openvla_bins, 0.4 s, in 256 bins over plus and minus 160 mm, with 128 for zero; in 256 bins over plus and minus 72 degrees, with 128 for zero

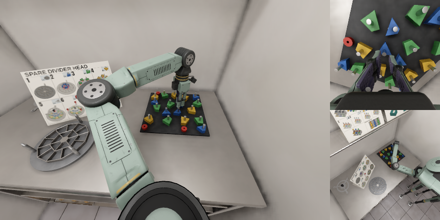R 82 -44 636, 0 73 68, -39 -63 68, 20. Base. Camera 508, 0 -73 -68

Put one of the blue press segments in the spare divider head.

128 131 130 128 128 128 42 128 128 128
